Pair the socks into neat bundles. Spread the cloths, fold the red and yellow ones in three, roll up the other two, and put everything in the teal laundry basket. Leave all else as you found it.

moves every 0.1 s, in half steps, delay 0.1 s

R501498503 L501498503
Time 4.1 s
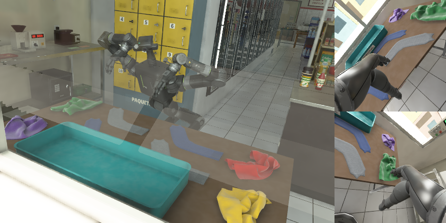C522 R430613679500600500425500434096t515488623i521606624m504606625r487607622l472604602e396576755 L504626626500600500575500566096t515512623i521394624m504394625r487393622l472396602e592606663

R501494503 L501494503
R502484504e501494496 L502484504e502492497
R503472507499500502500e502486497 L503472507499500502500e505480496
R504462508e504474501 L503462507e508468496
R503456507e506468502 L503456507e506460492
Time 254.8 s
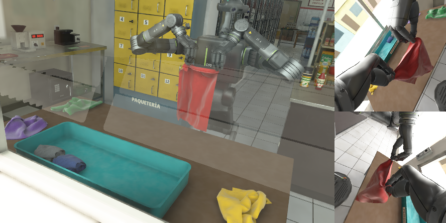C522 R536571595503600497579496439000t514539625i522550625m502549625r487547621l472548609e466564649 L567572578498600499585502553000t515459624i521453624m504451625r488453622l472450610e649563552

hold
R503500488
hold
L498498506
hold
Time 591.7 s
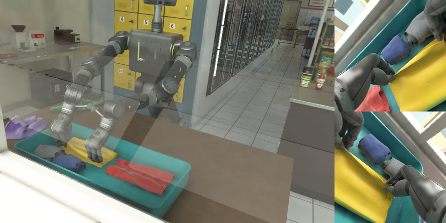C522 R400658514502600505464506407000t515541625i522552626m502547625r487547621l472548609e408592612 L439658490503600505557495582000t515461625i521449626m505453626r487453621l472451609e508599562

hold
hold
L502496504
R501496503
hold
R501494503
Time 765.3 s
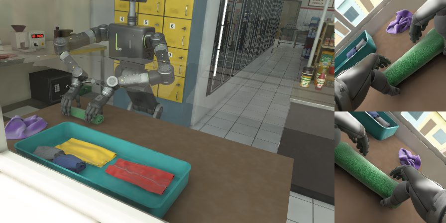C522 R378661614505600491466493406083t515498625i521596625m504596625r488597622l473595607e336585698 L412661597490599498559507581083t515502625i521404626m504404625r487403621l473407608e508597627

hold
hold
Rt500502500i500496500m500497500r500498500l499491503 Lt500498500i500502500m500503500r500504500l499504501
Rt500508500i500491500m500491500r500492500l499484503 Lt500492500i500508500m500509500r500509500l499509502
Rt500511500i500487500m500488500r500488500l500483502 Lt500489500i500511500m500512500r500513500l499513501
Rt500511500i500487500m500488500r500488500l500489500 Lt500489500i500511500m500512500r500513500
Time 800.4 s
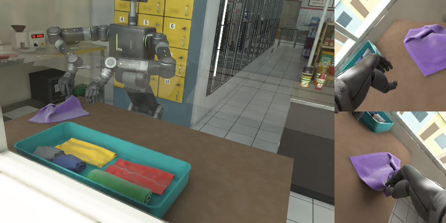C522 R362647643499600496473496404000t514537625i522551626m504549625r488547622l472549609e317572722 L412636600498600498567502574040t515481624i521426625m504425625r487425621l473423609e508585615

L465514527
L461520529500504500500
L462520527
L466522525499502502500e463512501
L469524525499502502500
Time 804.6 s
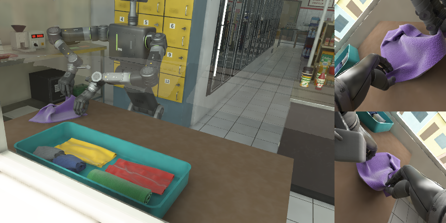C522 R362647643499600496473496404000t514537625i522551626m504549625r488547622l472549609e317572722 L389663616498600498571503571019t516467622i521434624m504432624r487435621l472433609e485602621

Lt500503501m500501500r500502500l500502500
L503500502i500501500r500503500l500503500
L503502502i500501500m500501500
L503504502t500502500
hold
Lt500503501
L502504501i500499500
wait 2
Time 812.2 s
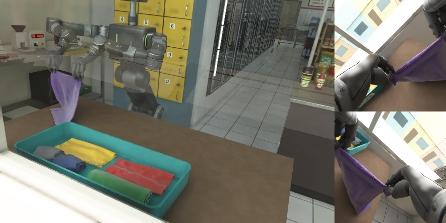C522 R352603618489598482461479410000t514537624i522551626m504550626r488547622l472549609e320555714 L392603594489598482560521577000t512454622i523445625m504442626r487451622l472449609e491575612

R486448459495498504500 L496446459495498504500e491470499
R484442456493498503500 L494442455493498503500
R484452456495498504500 L494452455494496501500
R482450452495498504500 L491448453493496503500
R483452450495498504500 L490448450493498503500
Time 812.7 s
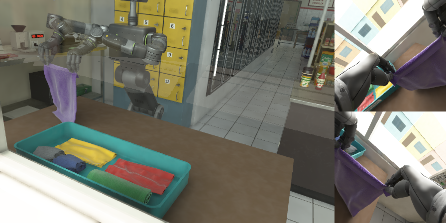C522 R348590607487597478463474411000t514537624i522551626m504550626r488547622l472549609e323548709 L389590583488597478558525577000t512454622i523445625m504442626r487451622l472449609e488568611

R483452450493498503500 L491452448493498503500
R483452447492498504500 L491452446495498504500
R481452446 L491454446495498504500
R481454446495500504500 L489456444493496503500
R483460450495498504500 L491460448493496503500e478476504
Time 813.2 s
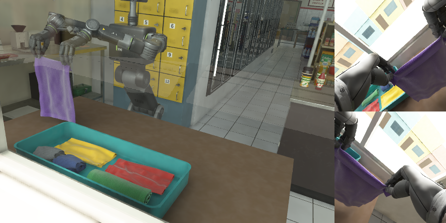C522 R344578592485595473465470411000t514538624i522551626m504550626r488547622l472549609e328545702 L386578570485595474556530577000t512454622i523445625m504442626r487451622l472449609e483563612

R486466457495498504500 L491466456493498503500
R488472468495500504500 L495472465
R491480477496500502500 L497482476
R493490488 L502488487
L503494495497498501500
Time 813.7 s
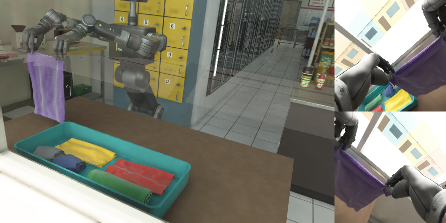C522 R341572583484594470467466412000t514538624i522551626m504550626r488547622l472549609e333544695 L383572561485594471555533577000t512454622i523445625m504442626r487451622l472449609e478558613

hold
hold
L506498499500500500500
hold
hold
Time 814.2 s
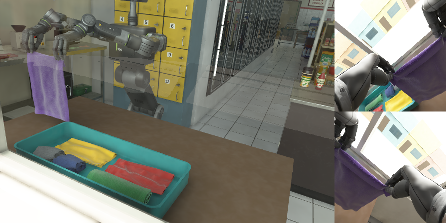C522 R341572582484594470467466412000t514538624i522551626m504550626r488547622l472549609e334544694 L383572560484594470554534577000t512454622i523445625m504442626r487451622l472449609e477558613

hold
hold
hold
hold
hold
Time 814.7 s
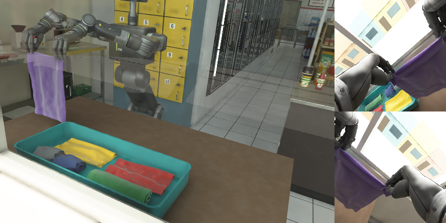C522 R341572582484594470467466412000t514538624i522551626m504550626r488547622l472549609e334544694 L383572560484594470554534577000t512454622i523445625m504442626r487451622l472449609e477558613

hold
hold
hold
hold
hold
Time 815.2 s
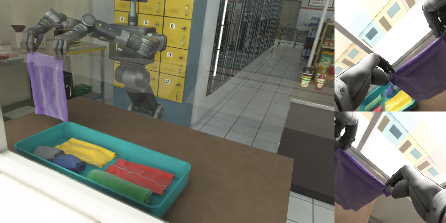C522 R341572582484594470467466412000t514538624i522551626m504550626r488547622l472549609e334544694 L383572560484594470554534577000t512454622i523445625m504442626r487451622l472449609e477558613

hold
hold
hold
hold
hold
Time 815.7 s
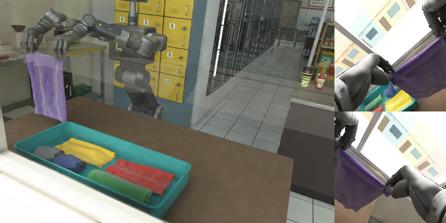C522 R341572582484594470467466412000t514538624i522551626m504550626r488547622l472549609e334544694 L383572560484594470554534577000t512454622i523445625m504442626r487451622l472449609e477558613

hold
hold
hold
hold
hold
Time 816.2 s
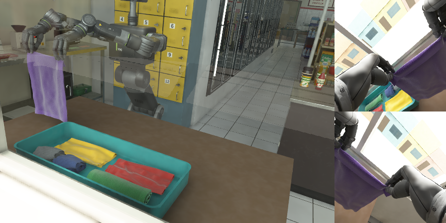C522 R341572582484594470467466412000t514538624i522551626m504550626r488547622l472549609e334544694 L383572560484594470554534577000t512454622i523445625m504442626r487451622l472449609e477558613

hold
hold
R498512503 L503512502
R501526506 L502526504
R504542508 L504540508499500502500
R508548513e491514506 L507546514
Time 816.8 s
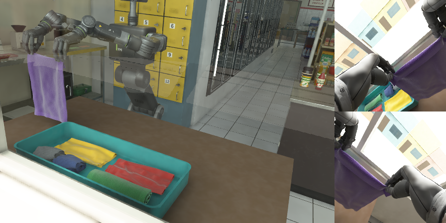C522 R341574583484594470467466412000t514538624i522551626m504550626r488547622l472549609e333545694 L383574561484594470554534577000t512454622i523445625m504442626r487451622l472449609e478560613

R513546521 L513546521500500500500
R514538529501500498500 L515538527503500499500
R519534540504500498500 L520532538504500498500
R524528547506500499500 L525528546505500496500e528512497
R525526548507500497500 L526526547505502496500e528510497
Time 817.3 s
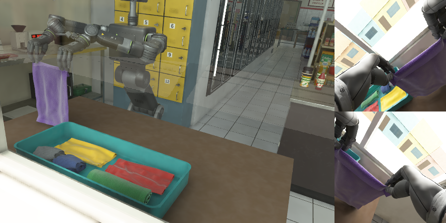C522 R344585588484594471467467412000t514538624i522551626m504550626r488547622l472549609e330549698 L385585566484594471554533577000t512454622i523446625m504442626r487451622l472449609e483567612

R525528546 L525528546507500497500e526512498
R523530545505500496500 L526530544507500497500
R521530543507500497500 L524530543
R521528541 L522528542504500498500
R521532541504500498500 L522532542505500496500
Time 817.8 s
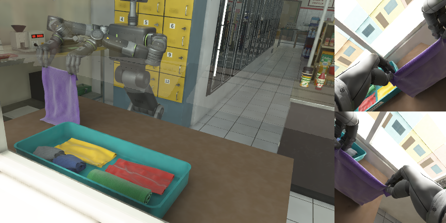C522 R351593600487596475466472410000t514538624i522551626m504550626r488547622l472549609e326551703 L392593578486596475555528578000t512454622i523446625m504442626r487451622l472449609e490570611

R521532541505500496500e491508513 L522532539505500496500
R519534540e491508513 L520534538504500498500
R520536538506500499500e493510510 L520536538504500498500
R520540538506500499500e494514506 L521538536504500498500
R519538537504500498500 L520538535504500498500
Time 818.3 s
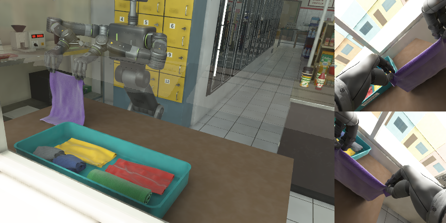C522 R356602610488597479465476409000t514538624i522551626m504550626r488547622l472549609e323554707 L397602588489597478556524579000t512454622i523446625m504442626r487451622l472449609e495574612

R517536536504500498500 L520536535504500498500
R517538536504500498500 L520540535505500496500
R519540537504500498500 L520540535504500498500
R520540538504500498500 L521540536504500498500e517516504
R520538538504500498500 L520538538504500498500
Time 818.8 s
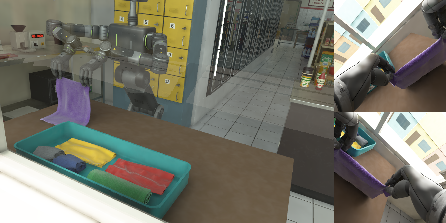C522 R361613619490598482465479409000t514538624i522551626m504550626r488547622l472549609e322559709 L402613597491598482556520580000t512454622i523446625m504442626r487451622l472449609e499580613

R519536537 L520536535
R519538537503498499500 L520538535503500499500
R519540537504500498500e497512505 L521538536504500498500
R519538537504500498500e502514501 L520538538
R518536534503500499500 L520538535503500499500
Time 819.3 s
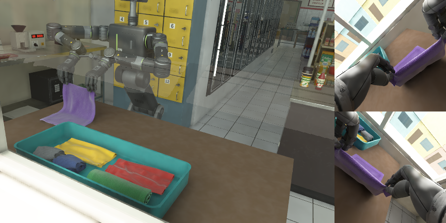C522 R366624628492598485465483408000t514538624i522551626m504550626r488547622l472549609e321564711 L407624606492598485556517581000t512454622i523446625m504442626r487451622l472449609e502586614

R519538537503500499500 L520538535503500499500
R520540538504500498500 L520540538504500498500
R519538537 L520538538
R519538537503500499500 L520536538
R519538537 L520536535501500498500e510518507
